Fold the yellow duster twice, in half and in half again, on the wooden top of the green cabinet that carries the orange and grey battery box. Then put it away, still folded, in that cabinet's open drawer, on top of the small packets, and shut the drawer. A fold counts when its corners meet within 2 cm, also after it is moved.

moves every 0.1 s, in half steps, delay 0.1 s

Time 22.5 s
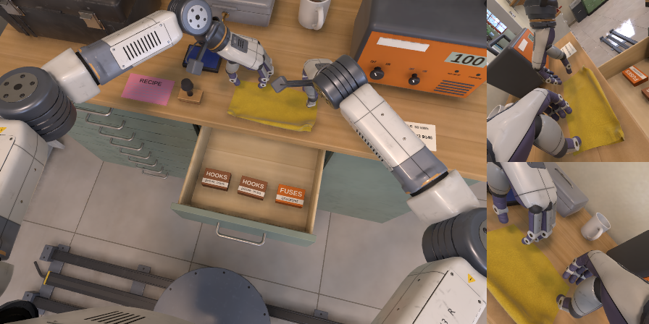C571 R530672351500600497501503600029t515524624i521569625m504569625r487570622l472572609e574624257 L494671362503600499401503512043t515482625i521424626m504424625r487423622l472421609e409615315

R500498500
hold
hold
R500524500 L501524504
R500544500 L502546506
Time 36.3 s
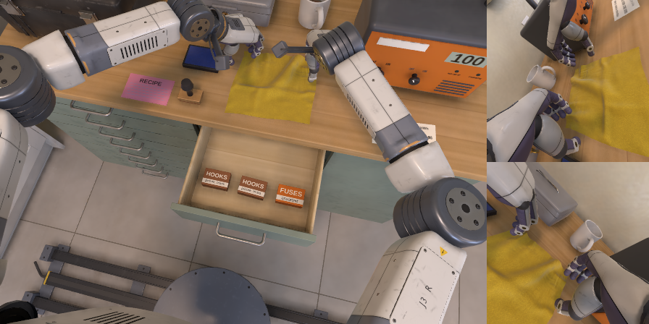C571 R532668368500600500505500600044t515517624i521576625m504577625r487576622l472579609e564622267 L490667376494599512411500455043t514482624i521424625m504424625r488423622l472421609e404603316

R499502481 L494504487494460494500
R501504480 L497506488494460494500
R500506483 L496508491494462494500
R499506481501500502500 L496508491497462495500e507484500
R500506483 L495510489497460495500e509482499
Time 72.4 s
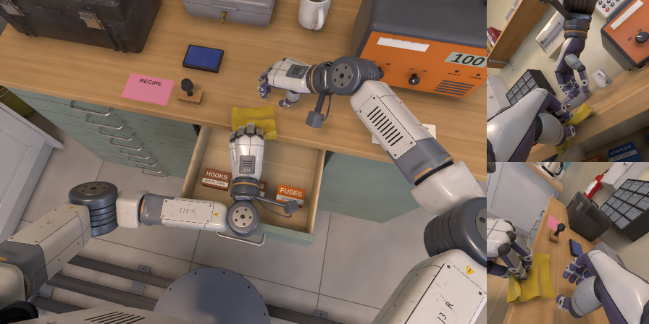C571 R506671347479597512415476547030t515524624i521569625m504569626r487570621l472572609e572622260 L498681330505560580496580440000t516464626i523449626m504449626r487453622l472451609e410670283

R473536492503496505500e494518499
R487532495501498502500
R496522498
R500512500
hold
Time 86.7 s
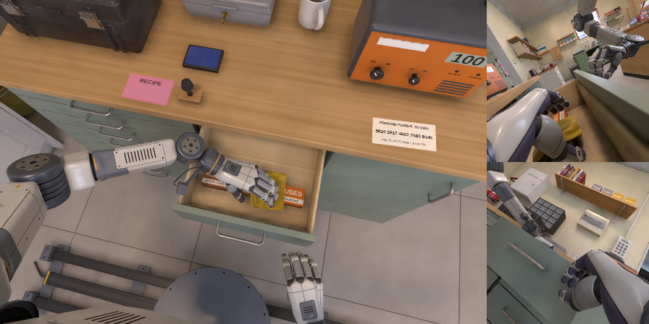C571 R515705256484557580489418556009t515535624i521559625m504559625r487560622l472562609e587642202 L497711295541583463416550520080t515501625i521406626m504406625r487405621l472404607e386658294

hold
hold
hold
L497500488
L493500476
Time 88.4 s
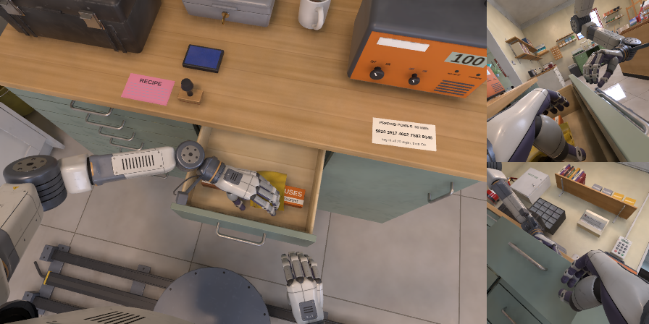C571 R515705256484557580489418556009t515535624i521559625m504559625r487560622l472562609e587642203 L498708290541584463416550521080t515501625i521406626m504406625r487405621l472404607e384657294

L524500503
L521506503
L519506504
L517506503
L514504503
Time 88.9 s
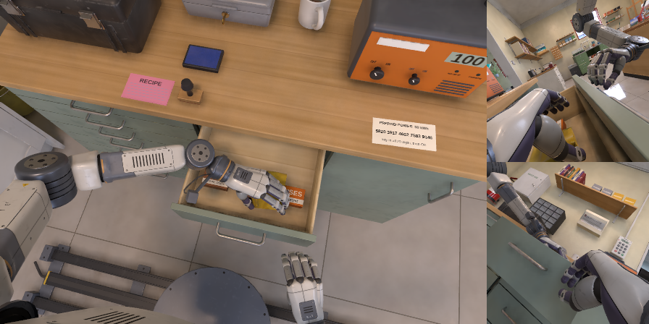C571 R515705256484557580489418556009t515535624i521559625m504559625r487560622l472562609e587642203 L504708290541584463416550521080t515501625i521406626m504406625r487405621l472404607e391657295

L503502501
L491500501
L479500505
L471502507
L466508513
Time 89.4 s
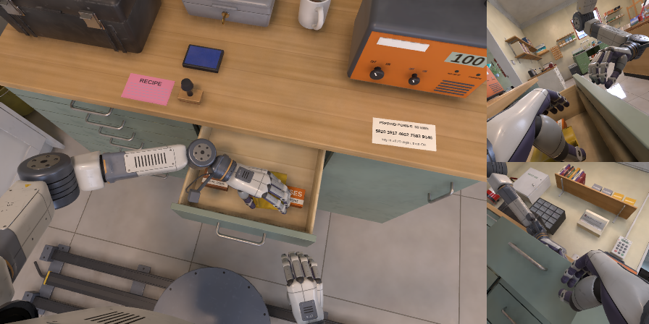C571 R515705256484557580489418556009t515535624i521559625m504559625r487560622l472562609e587642203 L504708291541584463416550521080t515501625i521406626m504406625r487405621l472404607e390657295

L468512517
L479510512
L492504506
hold
L500500500
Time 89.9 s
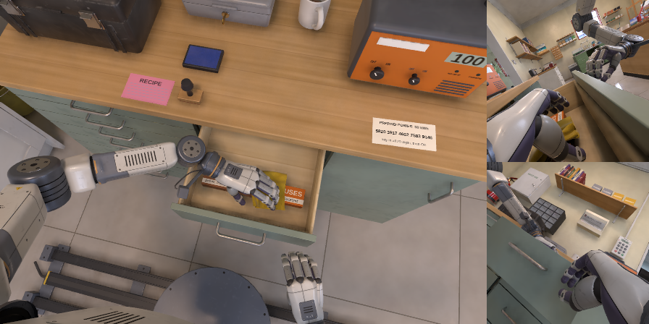C571 R515705256484557580489418556009t515535624i521559625m504559625r487560622l472562609e587642203 L497710294541584463416550520080t515501625i521406626m504406625r487405621l472404607e386658293

hold
L498486501t500489500i500511500m500512500r500512500l500510503e495488511
L494460506l500511503e486474519
L491434516502498503500t500490500i500511500m500512500r500512500l500511502e474454530
L485422524508492509500t500490500i500511500m500511500r500511500l500511500
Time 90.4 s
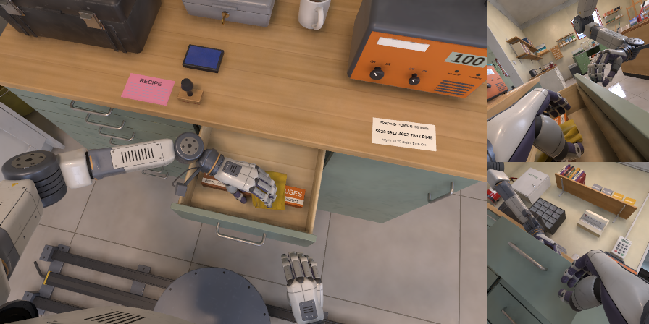C571 R515705256484557580489418556009t515535624i521559625m504559625r487560622l472562609e587642202 L497705294541584464416550520061t515492625i521415626m504416626r487416621l472414610e384655295

L478420532514486517500t500491500i500506500m500505500r500505500l500503500
L473422535517480522500t500492500i500505500m500505500r500505500l500503500
L471424536518478524500t500498500i500503500l500502500e470372549
L470426535516474523500e477362542
L466428532513472523500t500495499i500505499m500503499r500501500e482356531
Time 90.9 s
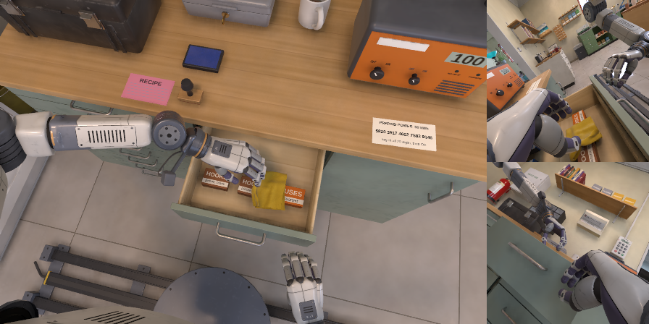C571 R515705256484557580489418556009t515535624i521559625m504559625r487560622l472562609e587642202 L489684304529594483405531511042t515482625i521425626m504425626r487424622l472422610e375625308

L463432527510470522500t500498500i500501500m500500499e485366517
L462434526507468522500t500499500
L464436525507468522500m500499500
L465436526507468522500i500499500
L465436526506468523500
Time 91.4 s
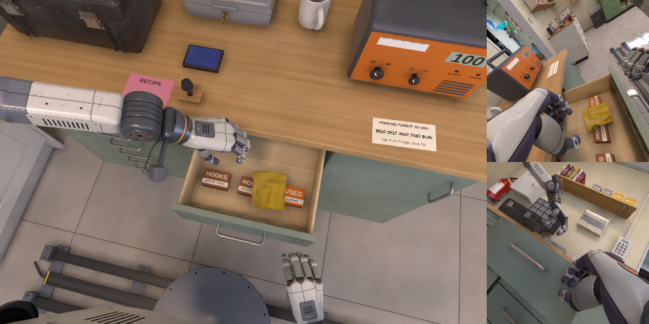C571 R515705256484557580489418556009t515535624i521559625m504559625r487560622l472562609e587642203 L479667312513599497402512486039t515480625i521426626m504426625r487425622l472423610e370598310

L466442525505472521500
L472452519502478518500
L482466512501484512500
L492484506500492507500
hold
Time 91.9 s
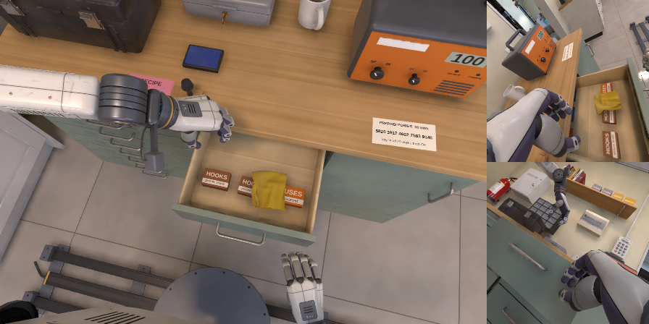C571 R515705256484557580489418556009t515535624i521559625m504559625r487560622l472562609e587642203 L473657316501600500405501469040t515480625i521426626m504426625r487425622l472423610e368590308

hold
hold
hold
R498504526
R497510553
R504508574
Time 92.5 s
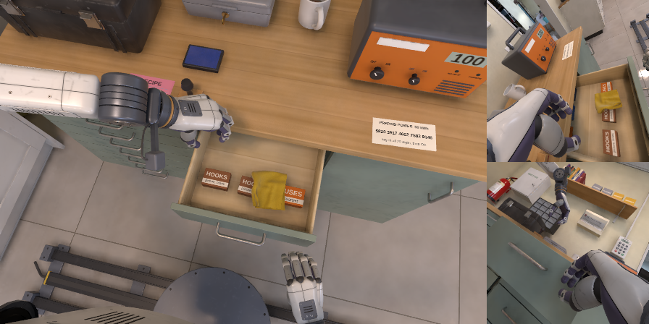C571 R515705257484557580489418556009t515535624i521559625m504559625r487560622l472562609e587642203 L472656316500600500405500469040t515480625i521426626m504426625r487425622l472423610e369589308

R513504580e501496533
R520500588
R522502589r499505502
R522502589r499506502
R522500589
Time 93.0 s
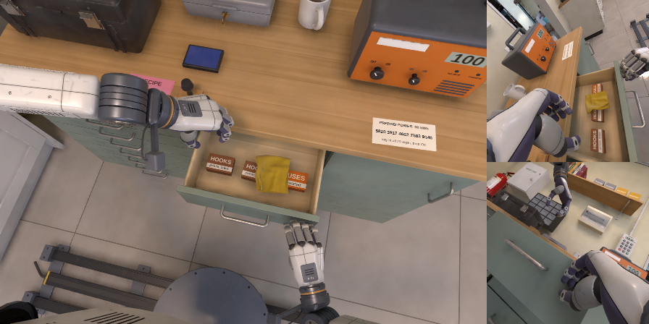C571 R518706277484557581489418556009t515535624i521559625m504559625r488556620l472562609e586642210 L473656316500600500405500469040t515480625i521426626m504426625r487425622l472423610e369589308

R523500591r499506502e499494537
R523500591r499507503e496494541
R523500591e495496539
R522500589r499507503e494498538
R522498586r500507502e491500537
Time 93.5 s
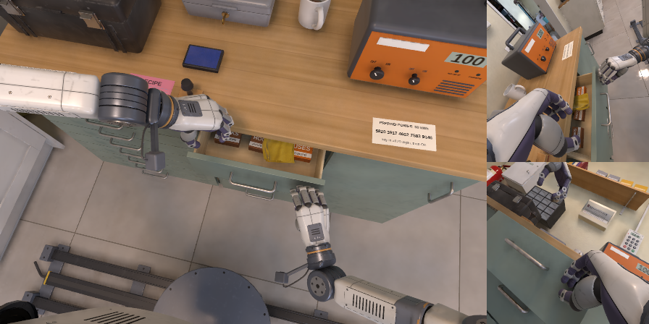C571 R524707299484557580489418556009t515535625i521559625m504559625r487558621l472562609e585642219 L473656316500600500405500469040t515480625i521426626m504426625r487425622l472423610e369589308

R521498585r500507502e490500538
R520498576r500508502e489500534
R516498566e490500531
R513500552
R510498539r499508502
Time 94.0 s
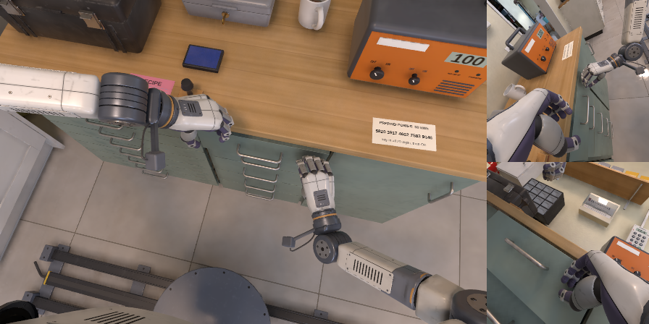C571 R529706320484557580489418556009t515535625i521559625m504559625r488559621l472562609e582642229 L473657316500600500405500469040t515480625i521426626m504426625r487425622l472423610e369589308

R506500523r499503501
Rr500498499
Rr499499500
Rr499499500
hold
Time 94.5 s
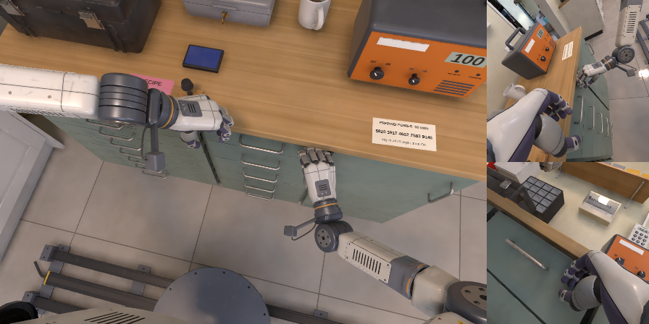C571 R530706324485557581489418556009t515535625i521559625m504559625r488561622l472562609e582642230 L472656316500600500405500469040t515480625i521426626m504426625r487425622l472423610e369589308

R497498485
R491496458
R488490429
R493478411496500498500r501499500e529474449 L500500500
R502466410492500498500e534458443
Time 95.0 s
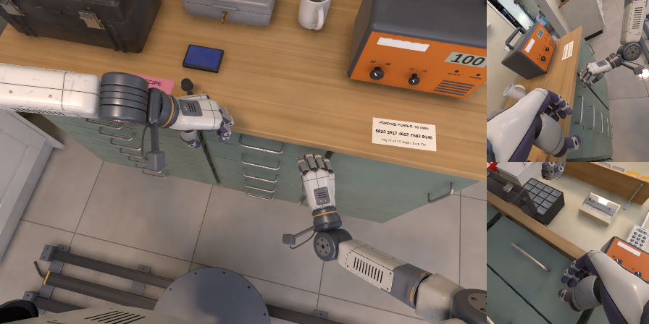C571 R528705314485558580489418556009t515535625i521559625m504559625r487561622l472562609e585640223 L473657316500600500405500469040t515480625i521426626m504426625r487425622l472423610e369590308

R513456419490500499500e537446437
R519458434490498499500e530448441
R519464449492498498500
R512476468
R504488485
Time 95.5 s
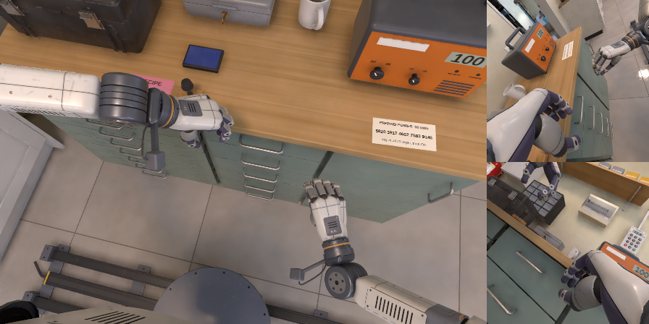C571 R531696297485564576488423562009t515535625i521559625m504559625r488560622l472562609e592629211 L473657316500600500405500469040t515480625i521426626m504426625r487425622l472423610e369590308

hold
hold
hold
hold
hold
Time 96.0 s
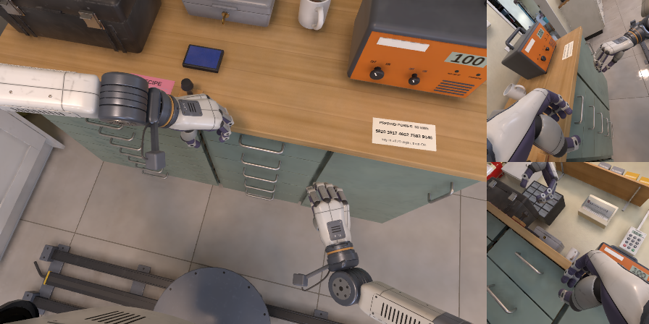C571 R531694295485564575487423563009t515535625i521559625m504559625r488560622l472562609e593628209 L472657316500600500405500469040t515480625i521426626m504426625r487425622l472423610e369590308

hold
hold
hold
hold
hold
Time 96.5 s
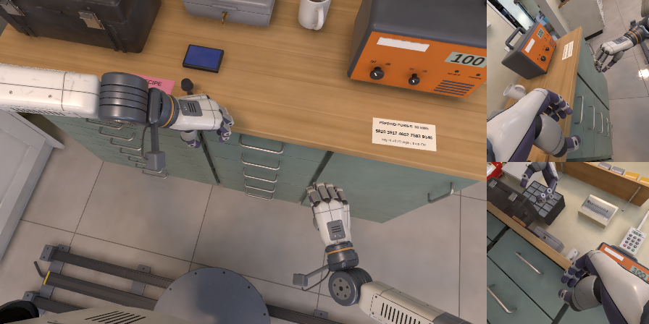C571 R532694295485564575487423563009t515535625i521559625m504559625r488560622l472562609e593628209 L473657316500600500405500469040t515480625i521426626m504426625r487425622l472423610e369590308

hold
hold
hold
hold
hold
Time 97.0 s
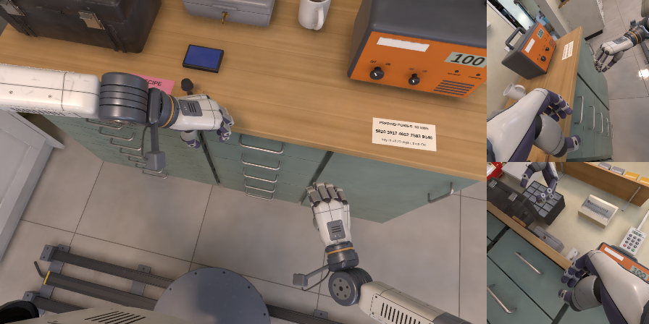C571 R531694295485564575487423563009t515535625i521559625m504559625r488560622l472562609e593628209 L473657316500600500405500469040t515480625i521426626m504426625r487425622l472423610e369590308

done
